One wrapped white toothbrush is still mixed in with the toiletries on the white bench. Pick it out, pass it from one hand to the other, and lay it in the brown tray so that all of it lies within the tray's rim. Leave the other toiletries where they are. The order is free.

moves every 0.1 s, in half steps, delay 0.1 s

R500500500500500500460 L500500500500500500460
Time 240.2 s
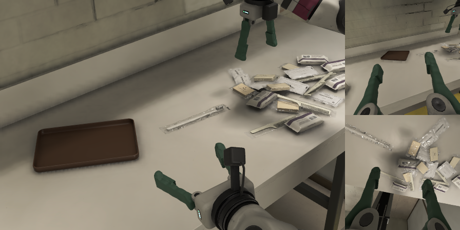C532 R547626517500600500577500564100e590589479 L501622404456507589588488545100e574593328

R493500498500490506460 L498500515496508507460
R482502497499476517460 L496498537489522520460
R472502495498464521500 L494498554485532529500
R465502495498458523460 L492500560482536534460
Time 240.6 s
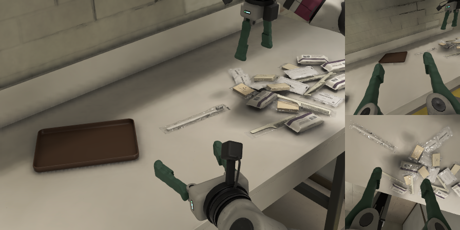C532 R543626517490599498565508576086e591591478 L501622411467508594595503533086e566595329

R465502493498454523500 L491502563482536534460
R467502493500454523500 L491500563483536536500
R469500492502454522500 L493498564481536536500
R469500492504454522500 L492500567481536536500
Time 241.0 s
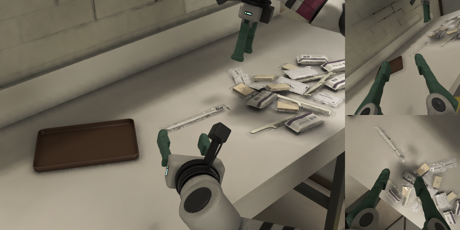C532 R535626515473596492528516595054e592592479 L499622428494516598594535500046e550599336

R466498491504454522500 L490500567481534536500
R466498491506454521500 L489500572482534538500
R466500491506452521500 L488500576480534539500
R466498491508452521500 L485500581478530539500
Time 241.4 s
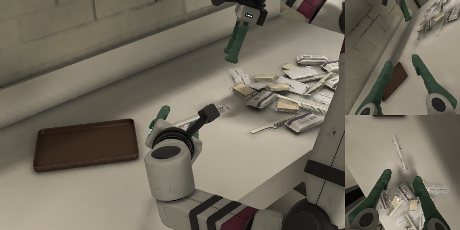C532 R527626513463592484490513599054e592591481 L496622444512531595576559472046e534602348

R466496491508454521500 L484502585478528539500
R466496491508454521500 L484502592476528540500
R468498490507456519500 L481500597471524539500
R471496492509460516500 L479500602471518537500
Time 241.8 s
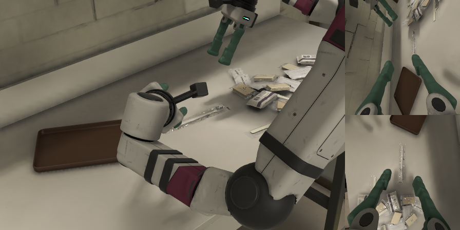C532 R520626510457587476456503590054e590587484 L492623465517551584549570448046e520603369

R480496495505474511500 L477500602468514534500
R493498498502488506500 L477500604465510531500
R500500500501498502500 L479500597465504524500
L481500586466498518500
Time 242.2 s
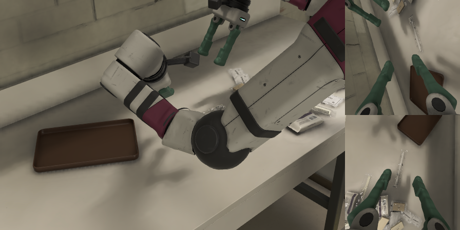C532 R518625510456586474448500585054e589584485 L488623487509573568531563428046e513598397

L487498558475496513500
L496498524
L500500500496500501500
L501500496500500500500
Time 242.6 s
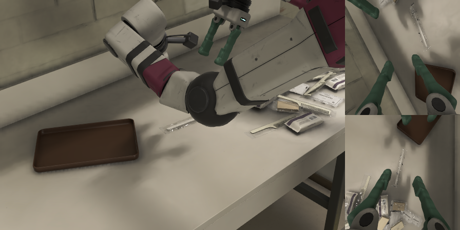C532 R518625510456586474448500586054e589584485 L487623493505579561529557423046e512594408

R499498498
L500500500
hold
L499500502
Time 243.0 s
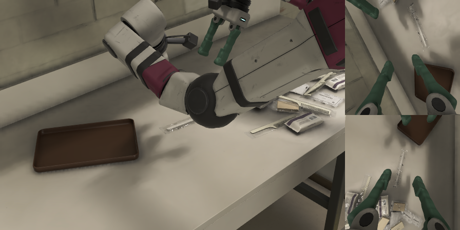C532 R518625510456586474448500586054e589584485 L486623492505579561529558424046e512594408

hold
hold
hold
R500504500 L500504500
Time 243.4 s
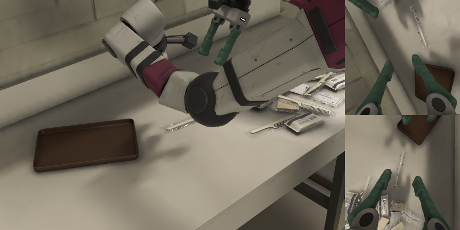C532 R518625510456586474448500586054e589584485 L486623492505579562529558424046e512594408

R501516502e500514500 L500516500e500516500
R501530502e500532500 L502530501e500532500
R500542500e500542500 L502544501e500542500
R500552500e500542500 L500552500e502544499
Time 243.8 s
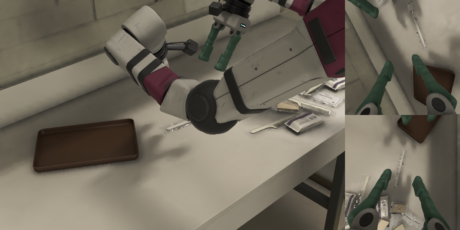C532 R518633510456586474448500586054e589590485 L486631493505579561529558424046e512599408

R500548500e500540500 L499548498e502542499
R500540500e500538500 L500540500e500538500
R500532500e500538500 L500534500e498536501
R502536499e500540500 L500536500e498538501
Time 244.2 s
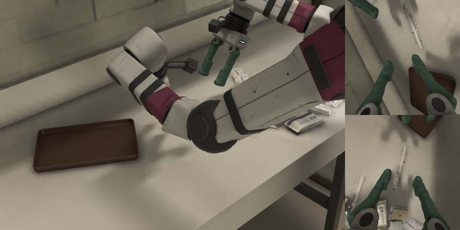C532 R518641510456586474448500586054e590599485 L486639493505579561529558424046e513608408

R500540500e500540500 L500538500e500540500
R500540500e500540500 L500538500e500540500
R500538500e500540500 L500538500e500540500
R500534500e500538500 L500534500e498538501
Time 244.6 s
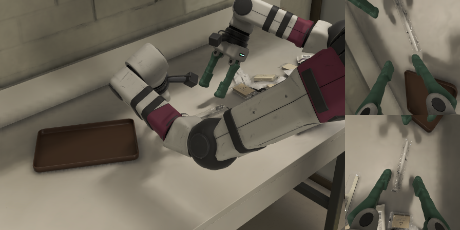C532 R518651510456586474448500586054e590608485 L486649493505579562529558424046e512617408

R500524500e498536501 L502524499e496534501
R500510500 L502510499
hold
hold
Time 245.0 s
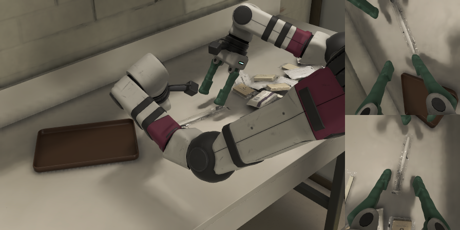C532 R518653510456586474448500586054e589612485 L486651493505579562529558424046e512622408

hold
hold
R493518491 L500516508
R487532485 L500528515
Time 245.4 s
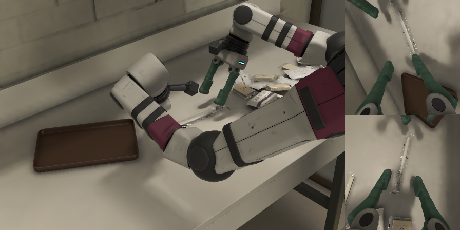C532 R518655510456586474448500586054e589612485 L486652493505579562529558424046e512622409

R490534488 L502528516
R494528493 L501524512500502500500
R497522497 L502518508
R499516498 L501512502
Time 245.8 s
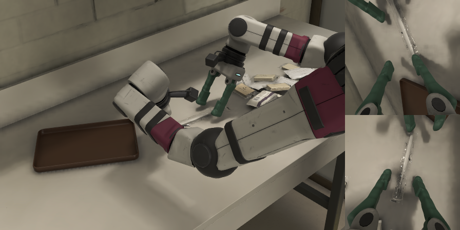C532 R516661508456586474448500586054e588612484 L487658496506579561529558423046e514622411

L500510500
L499508498
L499508498
hold
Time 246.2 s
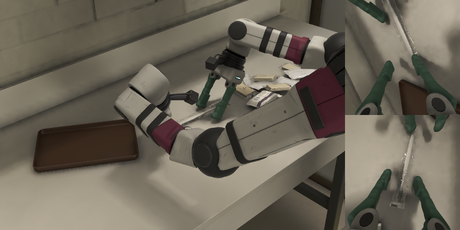C532 R516662508456586474448500586054e588612484 L487658496506578562529558424045e514622411

L500506500
R498502501500500500460
R498502501500500500460
R499500502500500500460
hold
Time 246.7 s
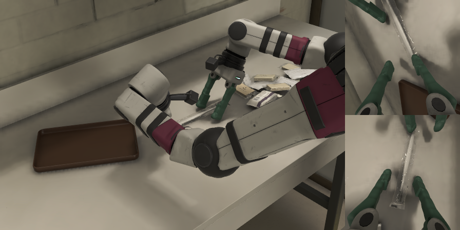C532 R516662507456586474448500586050e588612484 L487659496506579562529558424045e514622411

R500500500500500500460
R500500500500500500462
hold
hold
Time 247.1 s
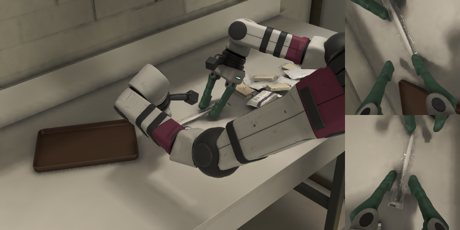C532 R516662508456586474448500586030e588612484 L487659496506579562529558424045e514622411

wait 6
R498502501
R498502499
hold
hold
L500484485499496496500
R498498499 L503460474498494492500
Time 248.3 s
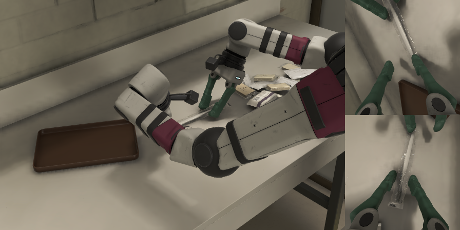C532 R516662508456586474448500586030e588612483 L487657495506579561530557424046e514622410

R500478500 L509450475497486482500
R500456500502498499500 L519450478496476470500
R496450499504484505500 L524450481492472465500
R489456497506468513500 L525452478490472463500
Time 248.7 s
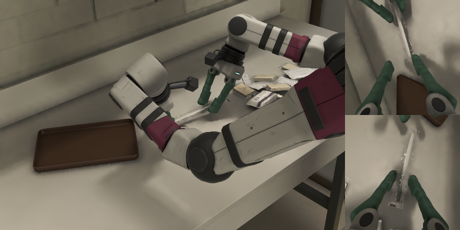C532 R515656507456586474447498585030e588611484 L489648490510579560548549427046e511621407

R485462498507460519500 L525456477488472464500
R485466498508460521500 L524460475486472466500
R489472497507468517500 L521466478486476473500
R493478498505478511500 L516474483488484480500
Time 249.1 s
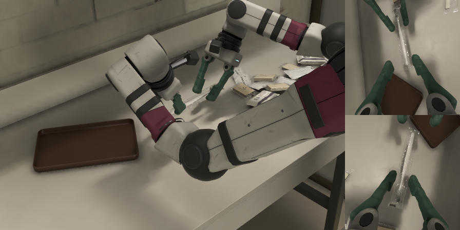C532 R512647507454581465424484564030e586605488 L495638485519581555575525438046e508618405

R498486499504488507500 L509486489495492489500
L505494495499496496500
hold
R498500501
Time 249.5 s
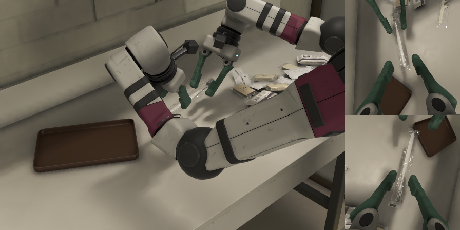C532 R512645507453581464422481559030e586605488 L496636483520582554578520441046e507617405

hold
hold
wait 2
R502500499
R504500499 L502500499
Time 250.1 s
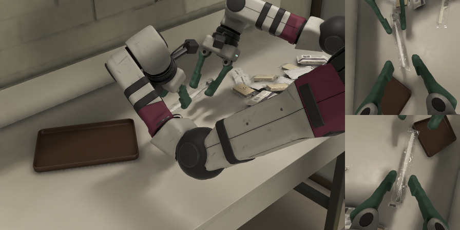C532 R512645507453581464422481559030e586604488 L496636483520582554578520441046e507617405

hold
hold
hold
L506516515498502499500
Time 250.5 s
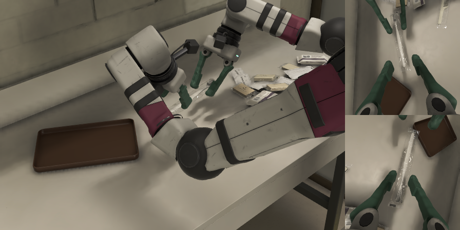C532 R512646507453581464422481559030e586605488 L496636483520582554578520441046e508617405

L510532528
L508538527498502501500
R500500500 L503534518499502502500
L500526508
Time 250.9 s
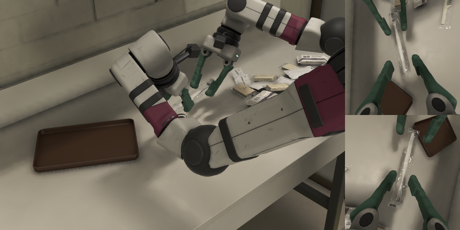C532 R512646507453581464422481559030e586605488 L498643488521583552577518439046e511619410

L499518502500502500500
L498510501
hold
R501500502
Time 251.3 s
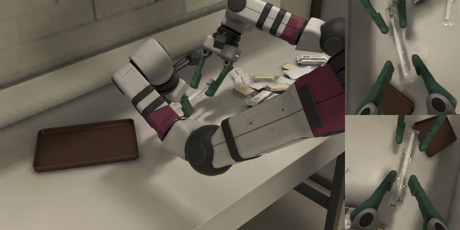C532 R512645506453581464422481559030e586605488 L497646489522583552576518438046e511620410

L502498499500500500460
L502500499500500500460
L500500500500500500460
L500500500500500500460
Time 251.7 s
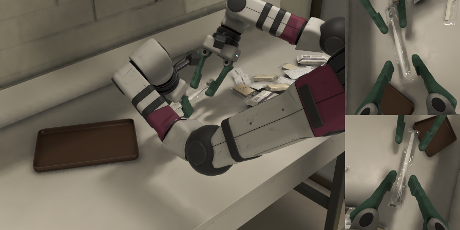C532 R512645507453581464422481559030e586605488 L498646489522583552577518438038e511620410

L500498500500500500462
hold
hold
hold
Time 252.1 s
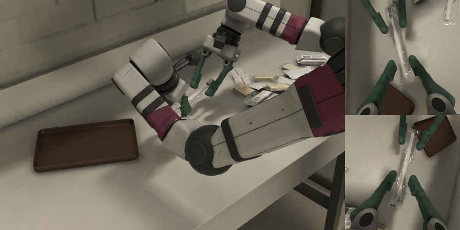C532 R512645506453581464422481559030e586605488 L497646489522583552577518438031e511620410

hold
hold
R500500500500500500516
hold
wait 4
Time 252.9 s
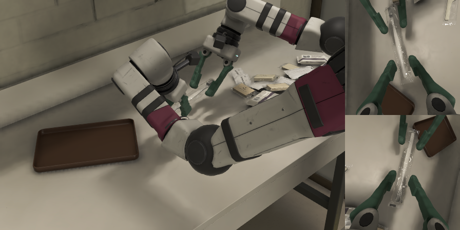C532 R512646507453581464422481559042e586605488 L497646489522583552576518438031e511620410

hold
hold
R504492501
R509480502
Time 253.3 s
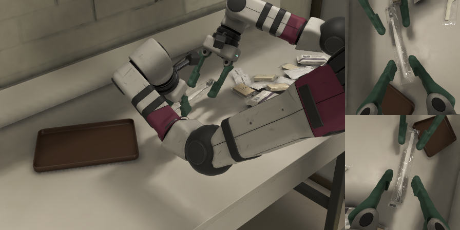C532 R512645507453581464422481559046e586605488 L497646489522583552577518438031e511620410

R512474507 L495500497498492501500
R518474514 L483502492494478500500
R516480514 L470504488491464498500
R508490508 L461504486489454497500
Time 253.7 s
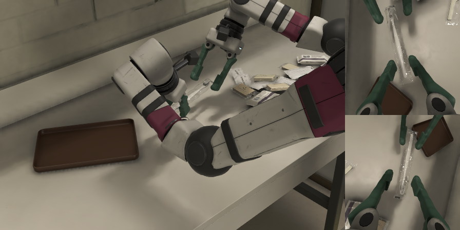C532 R515640509453581464422481559046e588606490 L495646488517584551583516447031e511620409

R503496503 L456504483488448495500
L456504483492446494500
L458502483495446495500
L460502482495446495500
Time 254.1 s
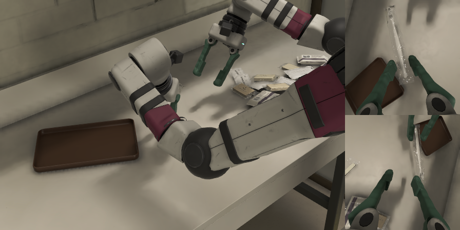C532 R515639509453581464422481559046e588606491 L484647484498588548599509487031e509619407

L460504482496446495500
L460504482498446494500
L460504482500446494500
L458504483501446496500
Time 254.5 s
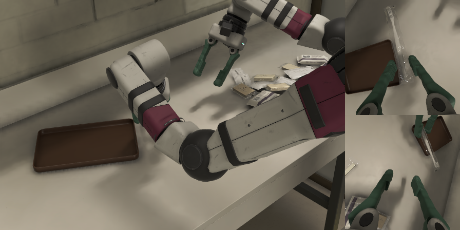C532 R516639509453581464422481559046e588606491 L475648480484589543596504528031e508619405

L458504483503446495500
L460502484505446495500
L462502484505446495500
L462502484505446495500
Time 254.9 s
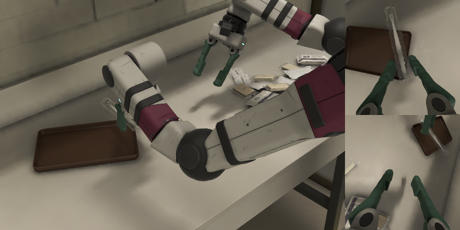C532 R515639509453581464422481559046e588606491 L466649476471589536577499564031e507617405

L462502484507446496500
L462502484508448498500
L465502485508452498500
L472502487508462498500
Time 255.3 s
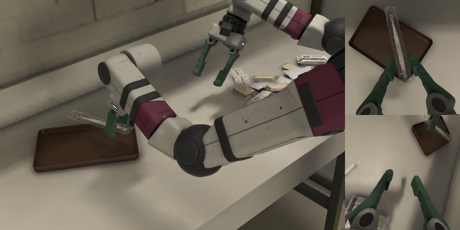C532 R515639509453581464422481559046e588606491 L458650473462588527546493588031e506615406

L483500490506474498500
L493500496502488499500
L498500499500496500500
hold
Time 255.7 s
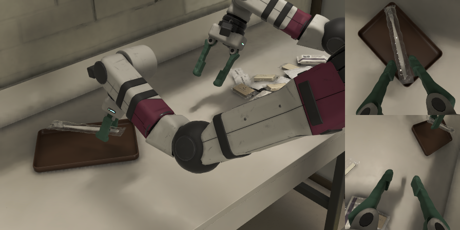C532 R515639509453581464422481559046e588606491 L455650472459588525535490593031e506615406

hold
L494520502500498500500
L491540505
L491540505502498499500
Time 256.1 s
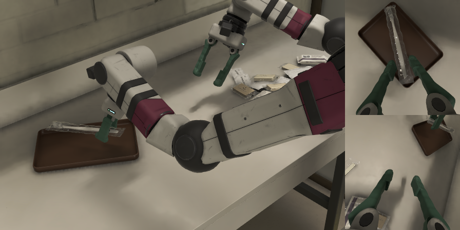C532 R516639509453581464422481559046e588606491 L454653472459588524534490594031e507615407

L495532504502496499500
L498524501
L502516499
hold
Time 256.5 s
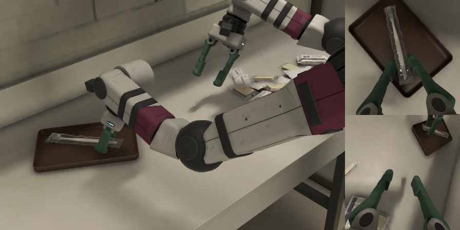C532 R515639509453581464422481559046e588606491 L453660473459588524532489594031e508616408

hold
L500500500
hold
L500500500500500500515
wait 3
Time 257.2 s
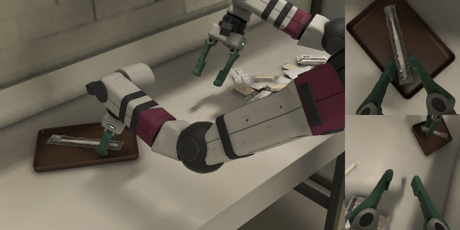C532 R515639509453581464422481559046e588606491 L453660473459588524532489594031e508617408

hold
hold
hold
hold
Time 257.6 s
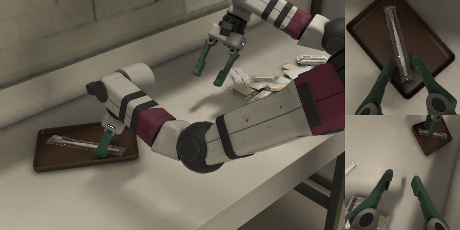C532 R515639509453581464422481559046e588606491 L453660473459588524532489594046e508617408

L500494500
L500476500
L498456501501500502524
L490436509505502509500
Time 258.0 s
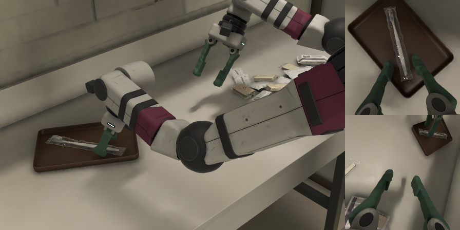C532 R515639509453581464422481559046e588606491 L453657473459588524532489594046e507615408

L483420519511504516500
L478414527511504518500
L475416528511504516500
L478428525510502512500
